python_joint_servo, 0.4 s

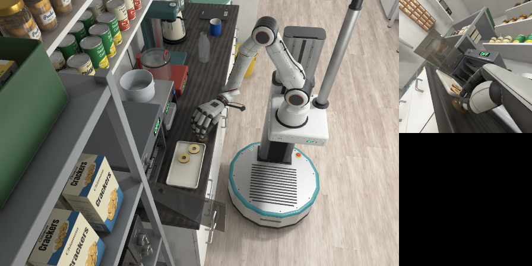R joints 101 28 138 -47 -93 42, 246 -449 931, 62 -34 -71, 62 -35 70, 3, tips 22 55 177, 29 79 178, 6 79 178, -18 79 173, -39 82 155. Torso joints 526. Camera 1243 -240 2177, -62 -14 -77, -17 98 -4
arm.servo_j([1.762, 0.485, 2.405, -0.815, -1.619, 0.736])
arm.gripper.move(0.003)
arm.move_thumb(0.022, 0.055, 0.177)
arm.move_index(0.029, 0.079, 0.178)
arm.move_middle(0.006, 0.079, 0.178)
arm.move_ring(-0.018, 0.079, 0.173)
arm.move_little(-0.039, 0.082, 0.155)
torso.move(0.526)

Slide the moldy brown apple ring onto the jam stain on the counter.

arm.servo_j([1.764, 0.492, 2.403, -0.815, -1.621, 0.732])
arm.gripper.move(0.004)
arm.move_thumb(0.021, 0.054, 0.176)
arm.move_ring(-0.018, 0.080, 0.173)
